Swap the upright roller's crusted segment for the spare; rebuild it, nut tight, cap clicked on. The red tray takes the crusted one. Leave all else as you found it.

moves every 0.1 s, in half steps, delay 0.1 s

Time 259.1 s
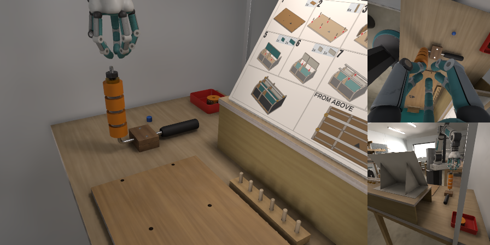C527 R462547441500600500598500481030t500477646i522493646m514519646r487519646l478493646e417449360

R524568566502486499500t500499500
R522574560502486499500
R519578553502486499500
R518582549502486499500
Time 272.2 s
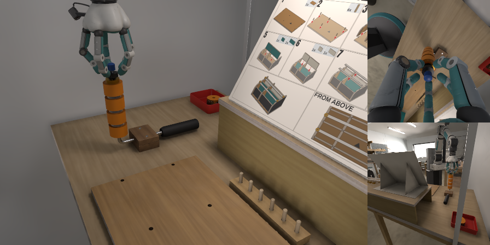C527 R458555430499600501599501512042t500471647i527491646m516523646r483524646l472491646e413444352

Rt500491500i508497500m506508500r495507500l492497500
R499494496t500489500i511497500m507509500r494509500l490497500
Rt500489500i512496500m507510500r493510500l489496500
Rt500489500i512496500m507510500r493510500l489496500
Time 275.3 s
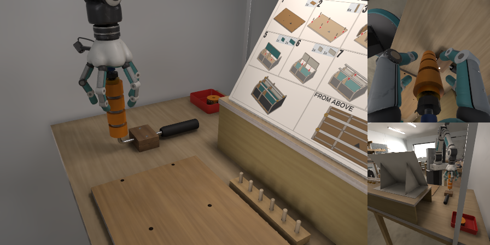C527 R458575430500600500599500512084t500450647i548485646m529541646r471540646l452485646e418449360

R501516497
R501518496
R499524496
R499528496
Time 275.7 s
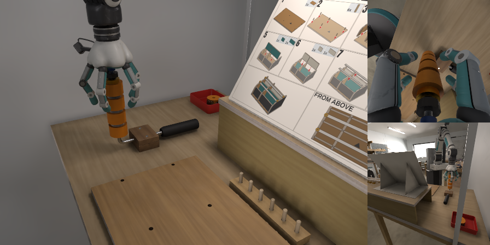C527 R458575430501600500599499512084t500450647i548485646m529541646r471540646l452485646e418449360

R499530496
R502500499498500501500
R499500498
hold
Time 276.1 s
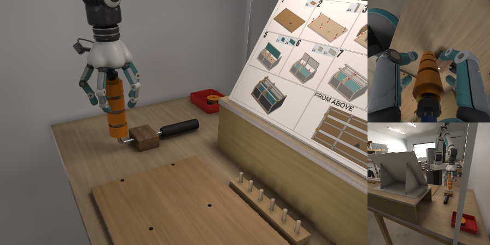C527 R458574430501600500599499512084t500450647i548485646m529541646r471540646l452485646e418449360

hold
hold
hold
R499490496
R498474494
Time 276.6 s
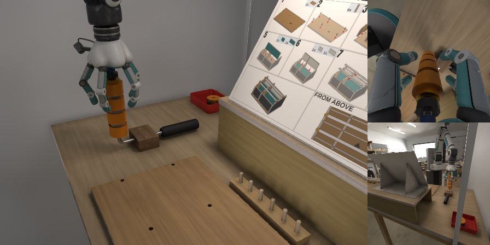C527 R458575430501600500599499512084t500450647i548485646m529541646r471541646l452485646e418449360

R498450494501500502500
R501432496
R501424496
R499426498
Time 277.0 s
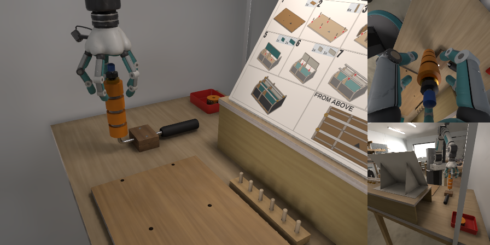C527 R458563429500600500599500512084t500450647i548485646m529541646r471540646l452485646e415445354

R499442498
R501462497
R501480497
hold
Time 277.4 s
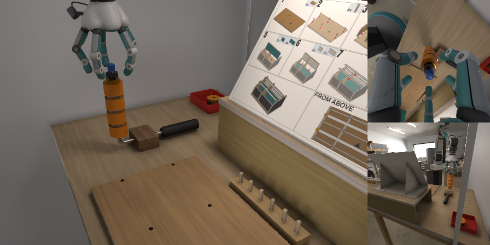C527 R458553429500600500599500512084t500450647i548485646m529541646r471541646l452485646e413443350

hold
hold
R497488491t500504500i497501500m498497500r502497500l503501500
R491476482t500507500i494502500m496495500r504494500l506502500
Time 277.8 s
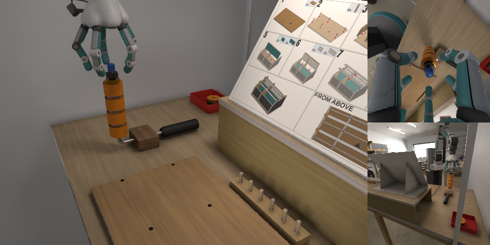C527 R458552429500600500599500512084t500450647i547485646m529540646r471540646l453485646e412443350

R485456471t500510500i490503500m494492500r506492500l509503500
R481440464t500504499i495501499m497496499r503496499l505502499
R476438456t500518494i476507492m486480492r514480492l524508492
R470450447t500502500i499500500m500499500r501499500l501500500
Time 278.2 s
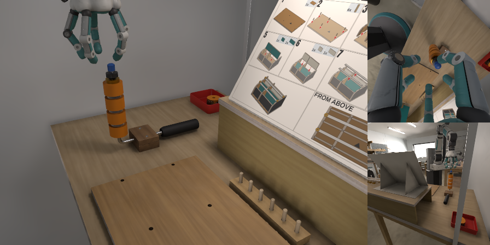C527 R454541421500600501599500512062t500461645i537488645m523531645r477531645l463488645e407438340

R466474440t500501502i499500502m500499502r500500502l501500502
R466492440t500506499i491503498m495493498r505493498l509503498
R472498453t500499501i502500502m501502502r498502502l498499502
R482494466i503499501m501502501r498502501l497499501
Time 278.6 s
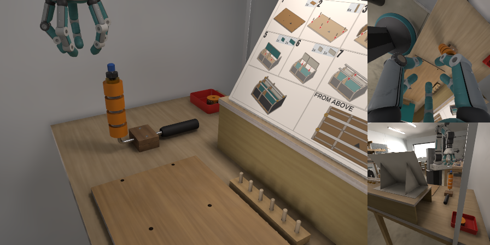C527 R447537410500600501599500512046t500468645i528491644m518525644r482524644l471491644e400435328

R491494482
hold
Rt500499500
Ri501500500
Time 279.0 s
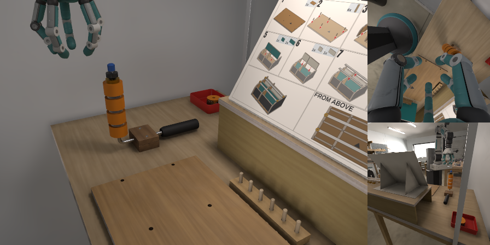C527 R446537408500600500599500512059t500463647i536488647m522530646r478530646l464488647e398435326

hold
hold
hold
hold
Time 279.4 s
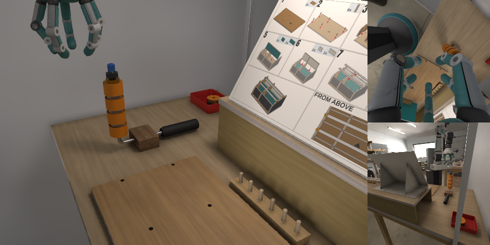C527 R446537408500600500599500512059t500462647i536488647m522530646r478530647l464488647e399435326

hold
hold
hold
hold
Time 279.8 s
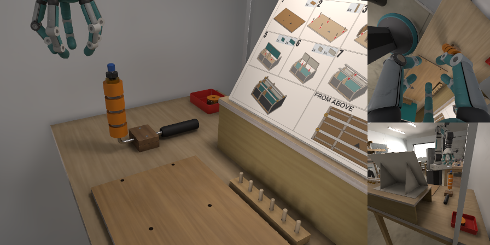C527 R446537408500600500599500512059t500462647i536488647m522530646r478530647l464488647e399435326

done
